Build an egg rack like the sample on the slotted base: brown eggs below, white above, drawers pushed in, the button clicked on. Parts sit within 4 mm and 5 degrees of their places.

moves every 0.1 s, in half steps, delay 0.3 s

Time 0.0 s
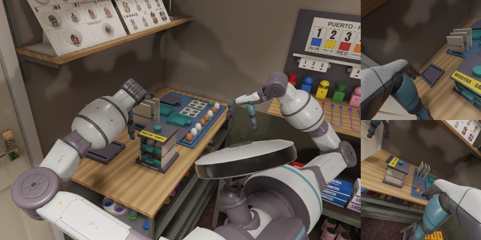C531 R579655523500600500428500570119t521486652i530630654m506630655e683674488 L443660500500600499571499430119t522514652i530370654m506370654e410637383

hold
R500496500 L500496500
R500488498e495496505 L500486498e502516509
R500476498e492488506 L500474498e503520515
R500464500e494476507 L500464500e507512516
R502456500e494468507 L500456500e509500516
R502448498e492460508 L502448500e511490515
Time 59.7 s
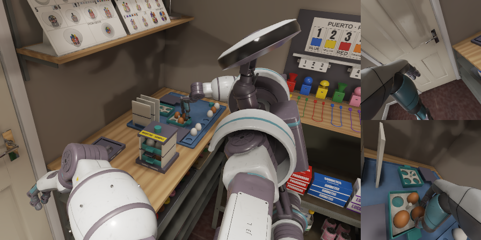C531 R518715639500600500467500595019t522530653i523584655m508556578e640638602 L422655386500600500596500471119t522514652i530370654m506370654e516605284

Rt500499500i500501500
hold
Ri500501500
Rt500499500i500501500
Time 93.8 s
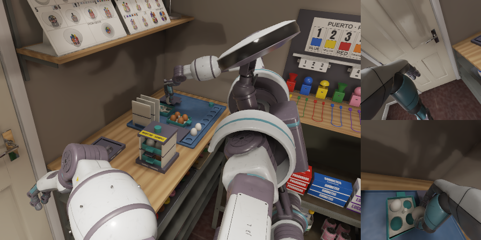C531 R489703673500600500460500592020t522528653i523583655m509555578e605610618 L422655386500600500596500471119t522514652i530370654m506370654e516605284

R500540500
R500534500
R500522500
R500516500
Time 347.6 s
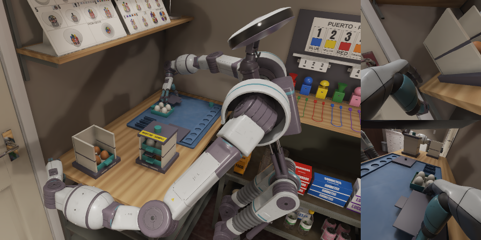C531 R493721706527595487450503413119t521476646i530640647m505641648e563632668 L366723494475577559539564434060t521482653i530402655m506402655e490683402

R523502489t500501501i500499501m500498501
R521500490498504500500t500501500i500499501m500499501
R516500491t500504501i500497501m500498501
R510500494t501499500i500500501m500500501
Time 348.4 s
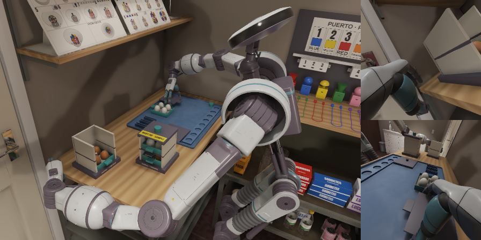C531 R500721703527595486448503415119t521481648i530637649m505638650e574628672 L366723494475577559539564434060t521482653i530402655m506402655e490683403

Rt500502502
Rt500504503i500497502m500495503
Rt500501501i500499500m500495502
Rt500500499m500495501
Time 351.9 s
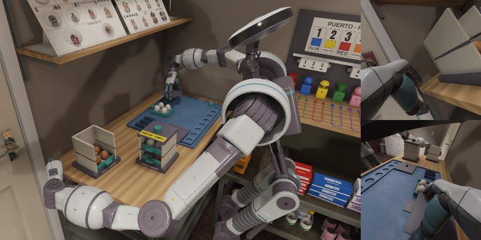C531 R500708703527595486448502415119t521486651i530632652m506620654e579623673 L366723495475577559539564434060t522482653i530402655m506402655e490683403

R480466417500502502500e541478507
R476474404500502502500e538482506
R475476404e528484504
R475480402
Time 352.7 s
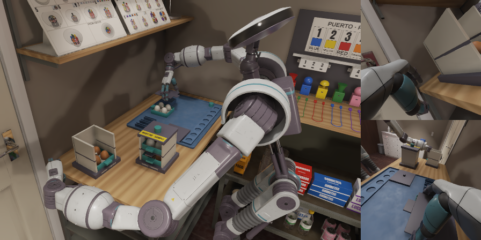C531 R492697674527595487447503415119t521486651i530632652m506620654e590616675 L366723494475577559539564434060t521482653i530402655m506402655e490683403

R475478402e494490501
R473476404t500507502i499494502m500497501e490490500
R475480402e486496499
R473478402e480494498
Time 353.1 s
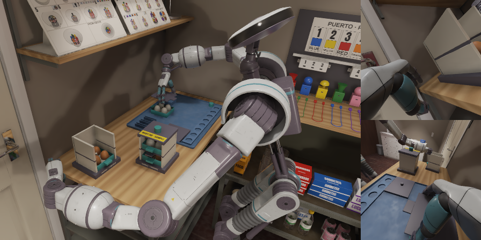C531 R487693654527596487446504416119t520484650i530631653m506619655e590614675 L366723495475577559539564434060t521482653i530402655m506402655e490683403

R475478402e478494497
R475478404e470492497
R475478404
R475478404
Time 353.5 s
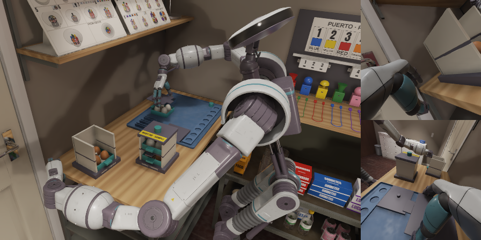C531 R482688633527596487446504416119t521483650i530631653m506619655e586613675 L366723494475577559539564434060t521482653i530402655m506402655e490682403

R475476402500500502500
R477480403e457492490
R477478403500502502500e455488490
R475478404t501508502m500496500e453486489
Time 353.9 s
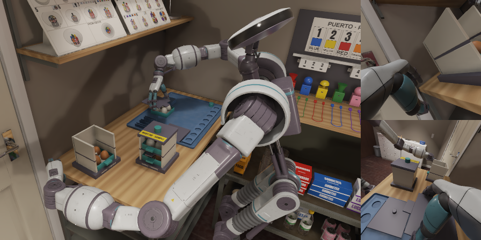C531 R477684613527596487446504416119t521483650i530631653m506619655e578612674 L366723494475577559539564434060t521482653i530402655m506402655e489683402

R477482403e444492485
R475476402e442490483
R475476404e439488480
R475482404e437488478
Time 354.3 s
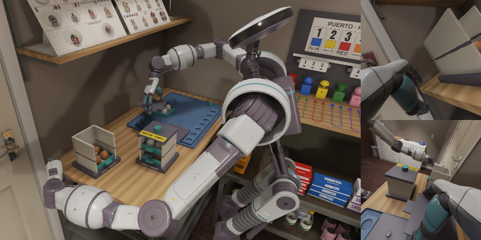C531 R471679590526596488446504416119t522484651i530632653m506619655e567610671 L366723495475577559539564434060t522482653i530402655m506402655e490683403

R475482404500500502500e436486475
R475480402e433484470
R477484403e433488469
R475486402e430486464
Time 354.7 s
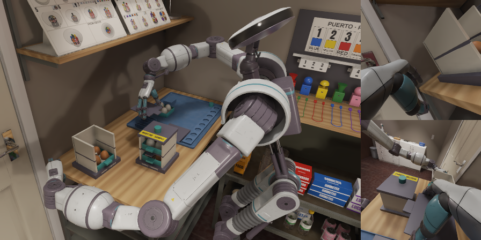C531 R467675573526596488446504416119t522484651i530632653m506619655e553606666 L366723495475577559539564434060t522482653i530402655m506402655e490683403

R475490402e429486459
R475496400e428488455
R475496400e429488451
R477502403e428492447
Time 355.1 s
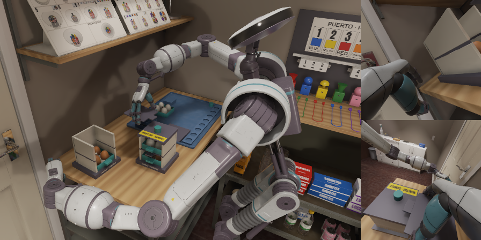C531 R462672552526596488446504416119t522484651i530632653m506619655e538604658 L366723494475577559539564434060t521482653i530402655m506402655e490683402

R475502402e429492443
R475504402499502504500e433492442
R475506400e436490438
R477508403e435492432
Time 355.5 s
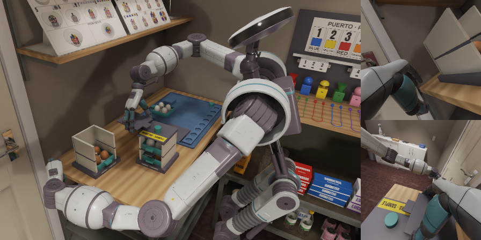C531 R456672532526596488446504416119t522484651i530632653m506619655e523601647 L366723494475577559539564434060t521482653i530402655m506402655e490683402

R476514404t498507502e438498431
R479536421e448512439
R485560439e458526450
R490582461e470540462
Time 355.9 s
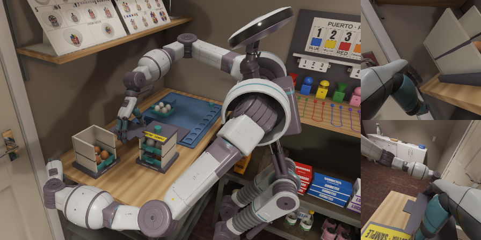C531 R451673511525596488445504416119t522484651i530632653m506619655e509600633 L366723494475577559539564434060t521482653i530402655m506402655e490683403

R494596474e478548472
R494594482e483548476
R493586486e486548478
R486566497t501509502m500497500e491540486
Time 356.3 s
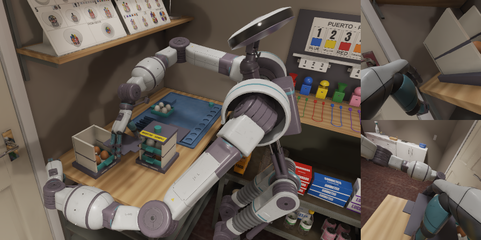C531 R448689498525596488445504417119t520482650i530631653m506619655e501607624 L366723494475577559539564434060t521482653i530402655m506402655e490683403

R478548505
R475530513
R476518515
R485508511
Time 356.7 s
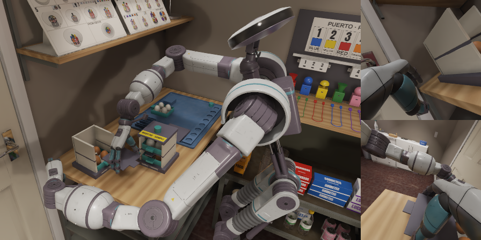C531 R446703497525596487445503417119t521484651i530631653m506619655e499616620 L366723494475577559539564434060t521482653i530402655m506402655e490683402

hold
R500500500
hold
hold
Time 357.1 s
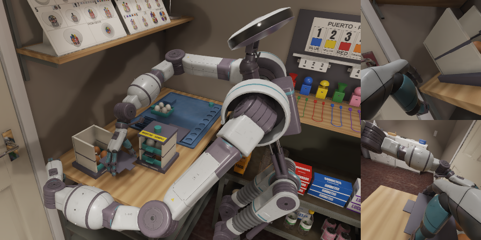C531 R442706499525596487445503417119t522485651i530632652m506620655e499619620 L366723495475577559539564434060t521482653i530402655m506402655e490683402

R495500503498500498500
R488500506497500495500
R487502505497500493500
R488500506
R493498503498498498500t498506501i500492502m501495500
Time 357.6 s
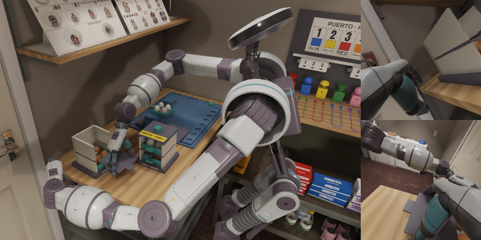C531 R441706499526596486445503417119t522485651i530632652m506620655e500621620 L366723494475577559539564434060t521482653i530402655m506402655e490683402

hold
R502502500
hold
R500500500
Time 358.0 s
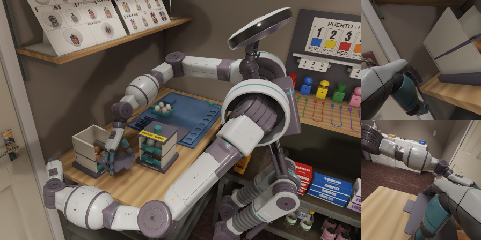C531 R439706500529595485446503416119t522485651i530632652m506620655e500624620 L366723494475577559539564434060t521482653i530402655m506402655e490683402

R498500502502502500500
R495500503
R495498503
R495498503502500502500
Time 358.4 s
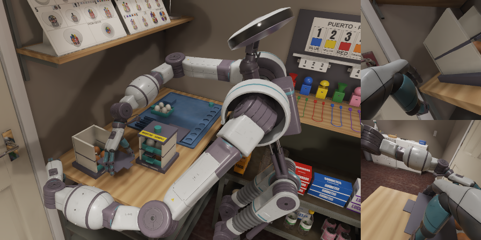C531 R439706500529595486445504416119t521485651i530631652m506620655e500623620 L366723494475577559539564434060t521482653i530402655m506402655e490683402

hold
R498498502500500500500
R498500502
R498502502502500498500e497492495
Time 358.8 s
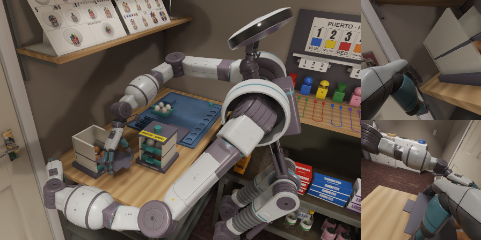C531 R438706501528595486445504417119t521485651i530631652m506620655e499623620 L366723494475577559539564434060t521482653i530402655m506402655e490683402

R498502502502500500500e497492495
R498500502500500502500e500498500
R498500502498500502500e503506505
R498498502498500502500e503504505
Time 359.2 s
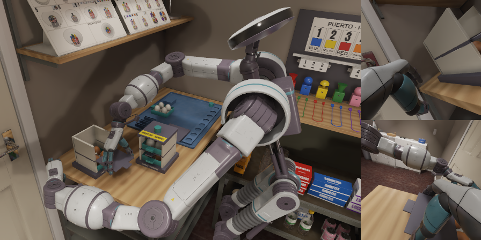C531 R438706501528595487445505417119t521485651i530631652m506620655e499622619 L366723494475577559539564434060t521482653i530402655m506402655e490683403

Re500500500
R498498502500500500500
R495500503
R493500505
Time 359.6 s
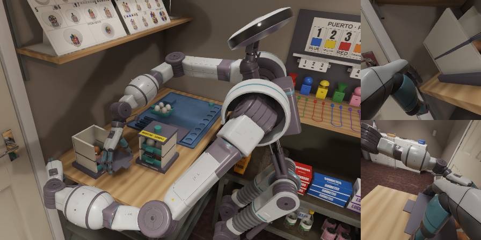C531 R438706501527595486445503416119t521485651i530631652m506620655e500623620 L366723495475577559539564434060t521482653i530402655m506402655e490683402

R493500505
R493500505
R495500503
hold
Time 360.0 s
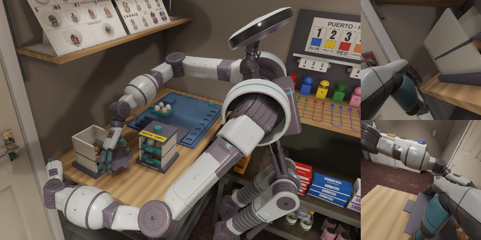C531 R436706502528595486445503416119t521485651i530631652m506620655e499623620 L366723494475577559539564434060t521482653i530402655m506402655e490683402

hold
hold
R490500506t500505501
R481500512
R474500517
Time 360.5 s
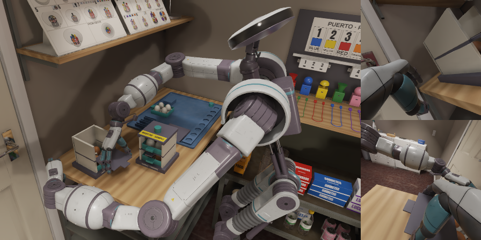C531 R436706502528595486445503416119t521485651i530631652m506620655e500623619 L366723494475577559539564434060t521482653i530402655m506402655e490683402

R474500517
R476500515
R481500512e497498495
R488500508
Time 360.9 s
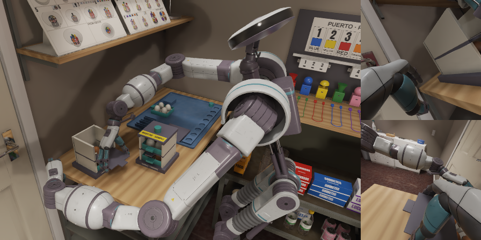C531 R431706505528595486445503416119t522485651i530631652m506620655e500625619 L366723494475577559539564434060t521482653i530402655m506402655e490683402

hold
hold
hold
hold
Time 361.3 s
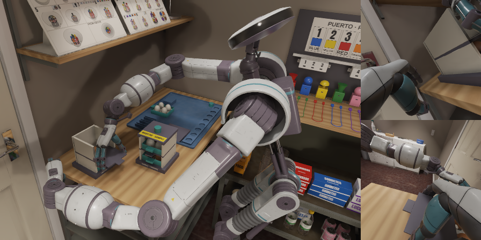C531 R428707507528595486445503416119t522485651i530631652m506620655e499626618 L366723494475577559539564434060t521482653i530402655m506402655e490683403

Rt499504501i499494502m500496501
Rt500501500i500498500m500499500
Rt500499500i500501500m500501500
hold
Ri500501499m500501500
Rt500501500i500500499m500501500
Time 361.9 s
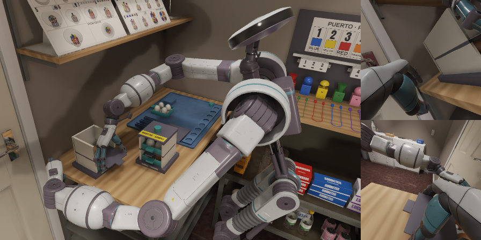C531 R428707507528595486445503416119t523484651i530631652m506620655e499625618 L366723494475577559539564434060t521482653i530402655m506402655e490683403

Rt500499500i500503498m500503500
Rt500495498i500508495m500510499
Rt499493496i500511493m500515496
Ri500510493m500516494
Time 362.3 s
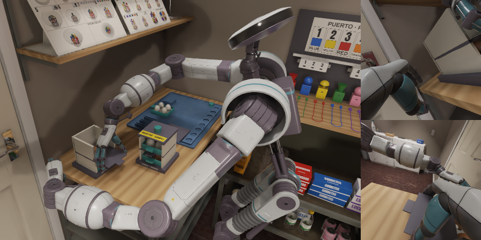C531 R428707507528595486445503416119t523483650i530633651m506622655e499625618 L366723494475577559539564434060t521482653i530402655m506402655e490683403

Rt499499498i500506496m500508496
Rt500501500i500502499
Ri499499501m500499500
Rt500500499i499498502
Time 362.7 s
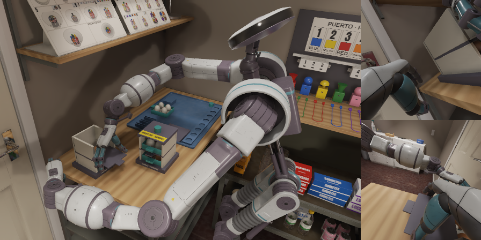C531 R428706507528595486445503416119t522475647i530645644m506639650e499625619 L366723494475577559539564434060t521482653i530402655m506402655e490683403

R500496500t500501500i500497502
R500474500i500497502
R502452498502500500500m500498501
R510454494508496512500t500504502i500496503m500495503
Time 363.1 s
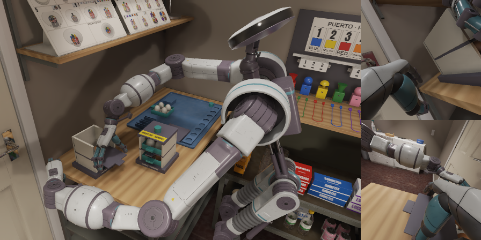C531 R428706507528595486445503416119t522477647i530644644m506639650e499625619 L366723494475577559539564434060t521482653i530402655m506402655e490683403

R521472488513492525500t500507504i500493505m500492505e498434508
R531490482515490532500t500509505i500490506m500490504
R531496482517490533500t500510504i500489506m500489502
R531502482517490533500t500510502i500489504m500489500
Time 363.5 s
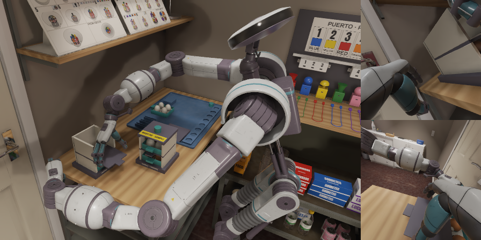C531 R429699506522597490446503416119t521479648i530640647m506636652e499616620 L366723495475577559539564434060t521482653i530402655m506402655e490683403

R530504484515490532500t500510501i500489502m500489500
R532506485515490532500t500505501i500491501m500489500
R532506485515490532500t500502500i500492500m500489500e497482493
R530506486514490530500t500504500i500491500m500495500e498500498
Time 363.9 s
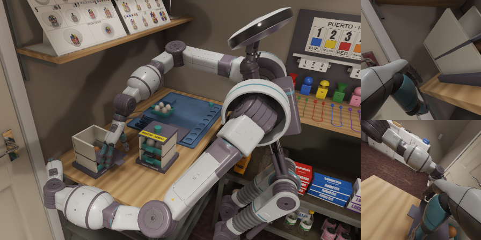C531 R435699503499600502452501412112t522492653i530626654m506622654e498603619 L366723494475577559539564434060t521482653i530402655m506402655e490683402

R523504487512490527500t500507500i500490500m500495500
R516504491510494521500t500509500i500495500
R512502494507496514500t500505500i500496500m500498500
Rt500505500
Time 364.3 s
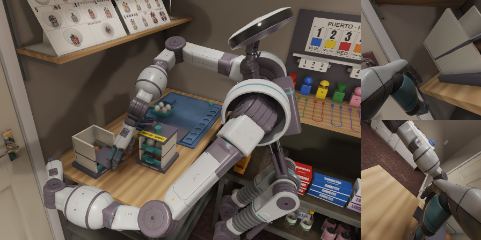C531 R440700501476596511457500409094t522498653i530614655m506611654e498603618 L366723494475577559539564434060t521482653i530402655m506402655e490683402

Rt500501500m500499500
Rt500505500i500497500m500498500
Rt500502500i500499500m499500500
R500502498t500503500i500498500m500499500
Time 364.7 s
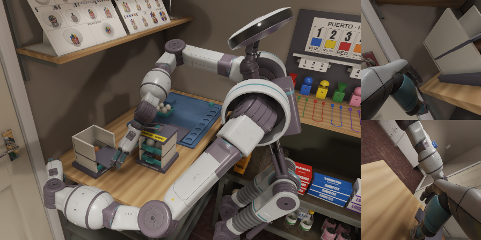C531 R442700500468594515460501408080t522507653i530608655m506607654e498605618 L366723494475577559539564434060t521482653i530402655m506402655e490683402

R501510496t499500500i500501500m500501500
R501520494502502498500
R498526498t500499500
R494524501
R490516506
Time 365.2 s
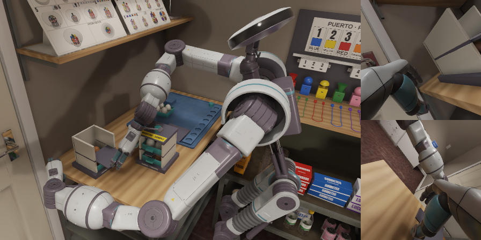C531 R442703499469594516459502409080t521508653i530608655m506608654e497607617 L366723495475577559539564434060t522482653i530402655m506402655e490683402

R488506508e498492498
R488500509e499488496
R486498509e502490502
R486498509e502494502
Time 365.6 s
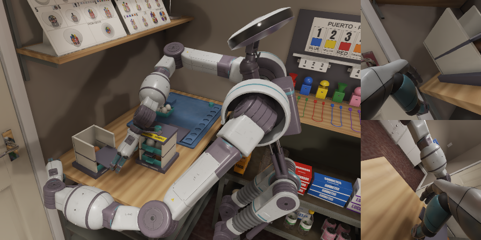C531 R440706500469594516459502409080t521508653i530608655m506608654e497608617 L366723495475577559539564434060t521482653i530402655m506402655e490683402

R486500509e502494502
R488498506e500496500
R495500503e500498500
Re500502500
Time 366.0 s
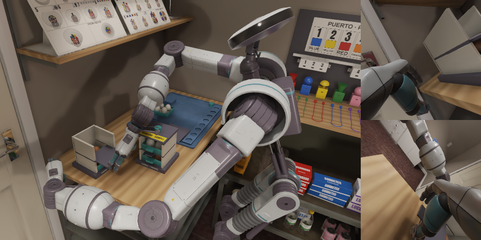C531 R437705502469594516459502409080t522508653i530608655m506608654e497607617 L366723494475577559539564434060t522482653i530402655m506402655e490683402

hold
R500500500
R490500508
R476498515
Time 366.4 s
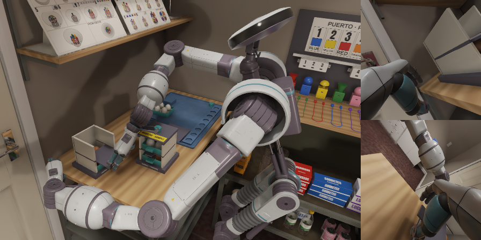C531 R437705502469594516459502409080t522508653i530608655m506608654e497606617 L366723494475577559539564434060t521482653i530402655m506402655e490683403

R465496521
R459498526
R459500528
R459500528
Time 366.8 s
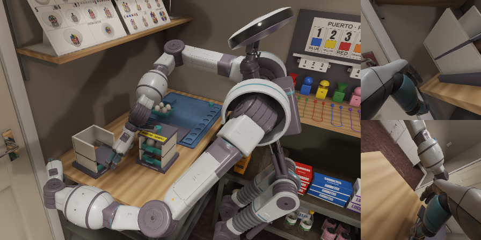C531 R432705505469594516459502409080t522508653i530608655m506608654e497605617 L366723494475577559539564434060t521482653i530402655m506402655e490683403

R469498520
R478498514
R483500511
R486500509
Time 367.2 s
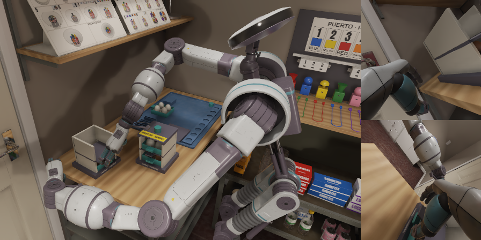C531 R425705510469594516459502409080t522508653i530608655m506608654e497602617 L366723494475577559539564434060t521482653i530402655m506402655e490683403

Re497488493
R498500502
hold
hold
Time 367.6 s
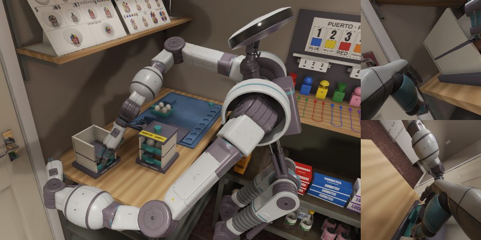C531 R422705512469594516459502409080t522508653i530608655m506608654e497601616 L366723495475577559539564434060t521482653i530402655m506402655e490683403

R498500502
R495500503
R495500503
hold
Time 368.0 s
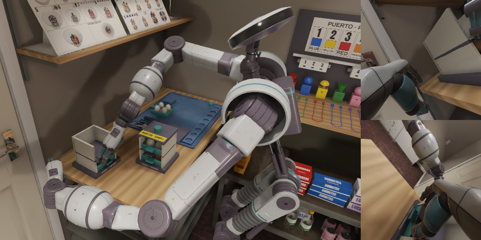C531 R422705512469594516459502409080t522508653i530608655m506608654e497600616 L366723494475577559539564434060t521482653i530402655m506402655e490683403

hold
hold
R519486488t500497500i500503500m500504500
R536468477t500493500i500507500m500507500
R529434480t500490500i500510500m500510500
